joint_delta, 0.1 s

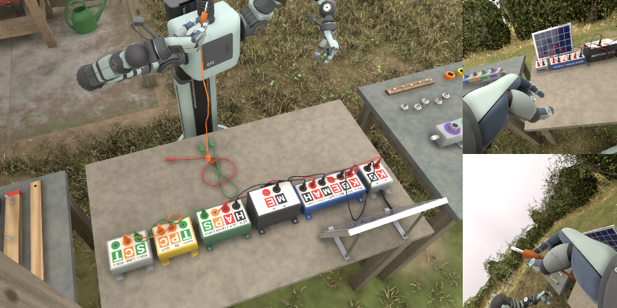R joints 149 77 73 106 1 -36 50, 383 -194 663, -26 92 28, 96 27 0, 6, tips 14 25 104, 13 48 106, 6 38 52, -9 36 46. L joints 160 17 -73 126 -70 -22 -21, 347 373 254, 6 -54 -84, -99 -12 0, 14, tips 13 -21 104, 13 -58 105, 5 -37 62, -8 -34 56. Torso joints 714. Base. Camera 1137 -600 1238, -49 32 -81, 55 83 0

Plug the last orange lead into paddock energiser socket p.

R500500500500500500500494t500512496i502487495m500500500r500500500 L500500500500500500500501t500500500i500500500m500500500r500500500 B500500500
